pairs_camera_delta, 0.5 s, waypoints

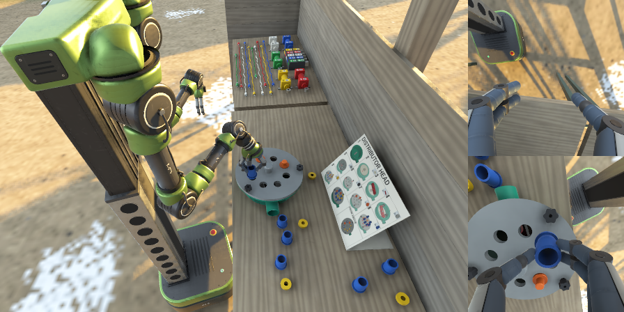R 82 58 1150, 5 69 72, -99 -5 11, 29, tips 0 -22 143, 12 23 146, -12 25 146. L -187 -279 1468, 7 69 72, -5 -72 70, 79, tips 0 49 145, 12 -47 147, -12 -48 147. Base. Camera 1888, -7 -69 -72

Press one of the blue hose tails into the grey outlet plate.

R: position x=+4 y=+0 z=+39 rotation rx=-0.1 ry=-5.6 rz=-5.4 grip=-15 thumb thumb_x=+0 thumb_y=+34 thumb_z=-18 index index_x=+0 index_y=-30 index_z=-12 middle middle_x=+0 middle_y=-33 middle_z=-14 | L: position x=+0 y=+0 z=+0 grip=+1 thumb thumb_x=+0 thumb_y=+0 thumb_z=+0 index index_x=+0 index_y=+0 index_z=+0 middle middle_x=+0 middle_y=+0 middle_z=+0 | base forward=+0 left=+0 turn_left=+0.0
